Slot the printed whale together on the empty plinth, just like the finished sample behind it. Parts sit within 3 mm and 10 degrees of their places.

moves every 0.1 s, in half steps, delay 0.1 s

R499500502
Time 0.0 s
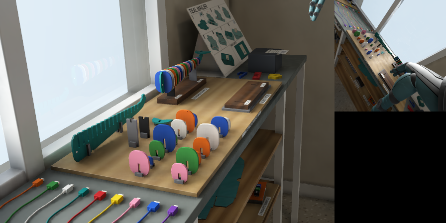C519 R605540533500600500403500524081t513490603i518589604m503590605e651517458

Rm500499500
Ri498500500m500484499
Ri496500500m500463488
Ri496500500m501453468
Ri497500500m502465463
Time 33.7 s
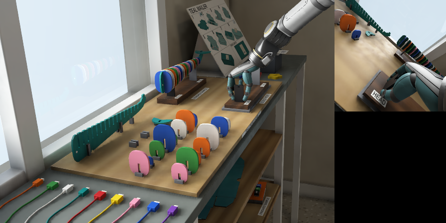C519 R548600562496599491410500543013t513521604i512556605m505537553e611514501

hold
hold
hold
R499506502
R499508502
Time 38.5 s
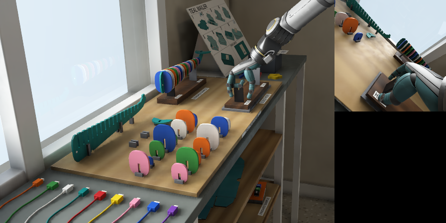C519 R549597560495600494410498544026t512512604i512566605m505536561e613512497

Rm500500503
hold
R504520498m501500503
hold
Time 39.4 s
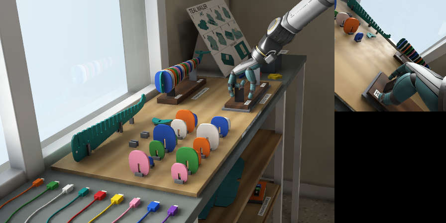C519 R550597559495600495410498544027t512512604i512566605m506536563e613511497

R492446487
R483418472t500497500i500503500m499500500
R470422447509500494500t500492500i500508500m499500498
R457442425517500490500t500488500i500511500
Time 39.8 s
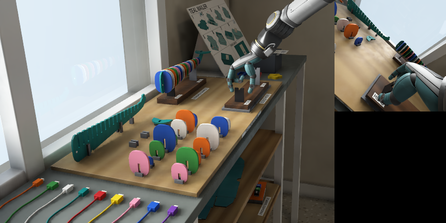C519 R549591557497600493410500544028t512512604i512567605m506537564e614510493

R444462402524500488500
R438470390527500488500
R432474384527498488500
R432474384527498488500
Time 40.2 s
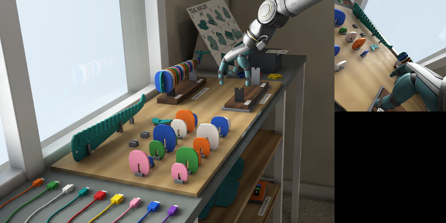C519 R542583544503600504410501544044t512501604i512578605m505537562e616507481

R438476390525498487500
R444480402524500488500
R457494427518500493500
R469508451
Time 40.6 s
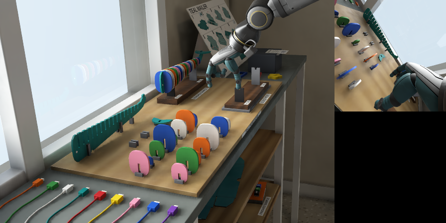C519 R532579526510598519410501543045t513500604i512578605m505537562e618506475

R484514475
hold
hold
hold
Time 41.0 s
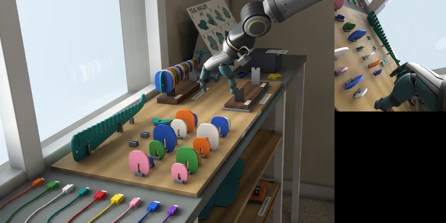C519 R528580519511597523410500543045t513500604i512578605m505537562e616506475

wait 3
R500500503
R499500504
hold
hold
R500500503
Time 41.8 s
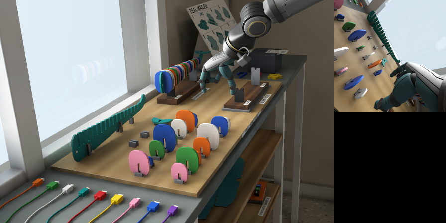C519 R528580520511597523410500543045t513500604i512578605m505537562e616506475

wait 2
B501503500
B506513500
B512526500
R495502496501500498500 B518539500
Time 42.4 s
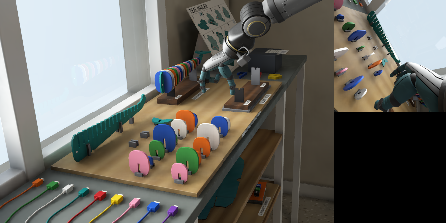C519 R527580519511597523410500543045t513500604i512578605m505537562e615506474

R495502496 B522548500
B525553500
B525554500
B524552499
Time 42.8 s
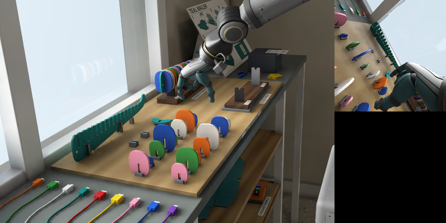C519 R511580505511597523410500543045t513500604i512578605m505537562e599506460

B521545499
B516535500
B510522500
B504509500
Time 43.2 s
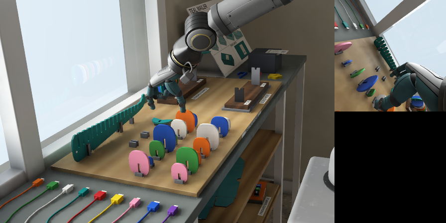C519 R494581491512597523410500543045t513500604i512578605m505537562e582506447

hold
hold
hold
hold
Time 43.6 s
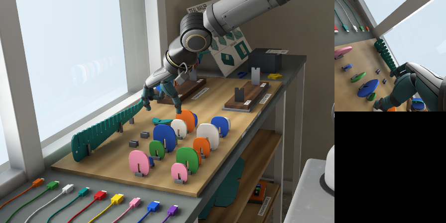C519 R492581491511597523410500543045t513500604i512578605m505537562e580506445

hold
hold
R500512503
R499524504
R499534504
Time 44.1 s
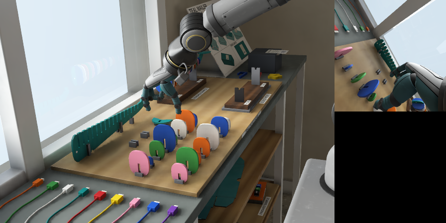C519 R492581490511597523410500543045t513500604i512578605m505537562e580506445

R500532503
R499522502
hold
R500506503
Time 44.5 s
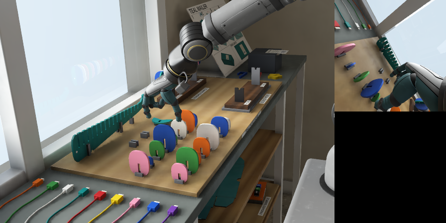C519 R492586491511597523410500543045t513500604i512578605m505537562e578506447

hold
hold
hold
hold
R498518499
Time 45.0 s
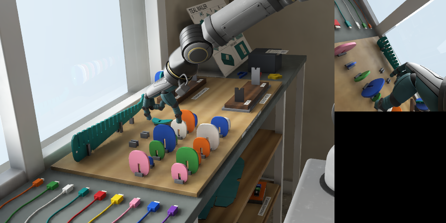C519 R492587491511597523410500543045t513500604i512578605m505537562e578506447

R498538499500502500500
R498552499
R498552499
R500538497
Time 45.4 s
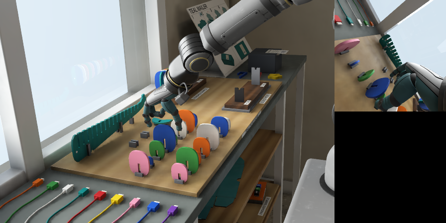C519 R492592490512597523410500544045t513500604i512578605m505537562e576507448

hold
hold
Rt500504500i500497500
Rt500506500i500495500
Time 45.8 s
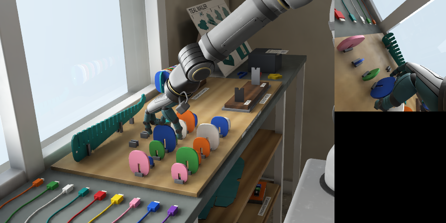C519 R492596490511597523410500544045t513500604i512578605m505537562e574507450

Ri500495500
R499500502t500505500i500495500
Rt500504500i500495500
Rt500503500i500497500
Rt501509500i501490500m500499499
Rt501516499i501483499m500500497
